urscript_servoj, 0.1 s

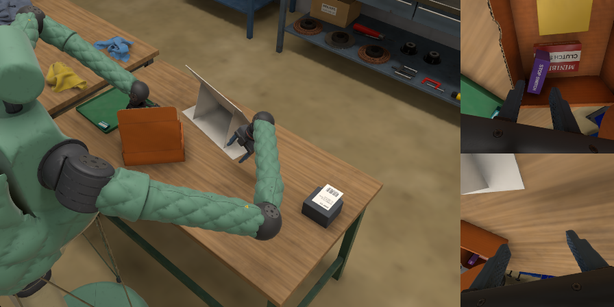R joints 55 41 -66 88 94 -85 47, 776 -173 895, -29 42 -86, -19 -91 -38, 80. L joints 92 50 -122 119 77 -74 11, 599 268 891, -11 18 -98, -87 -50 0, 36. Torso joints 797. Base. Camera -254 -1037 2251, 53 46 -71, 66 -75 1
servoj([0.9594, 0.7093, -1.1515, 1.5347, 1.6447, -1.4769, 0.8284]) # right
rq_move(70) # right
servoj([1.6018, 0.8741, -2.1334, 2.0737, 1.3478, -1.2970, 0.1938]) # left
rq_move(172) # left
set_torso([0.797])
set_base([0.000, 0.000, 0.0000])

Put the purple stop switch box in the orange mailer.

servoj([1.5663, 0.8632, -2.1394, 2.0486, 1.3197, -1.2747, 0.1854]) # left
set_base([0.000, 0.000, -0.0003])
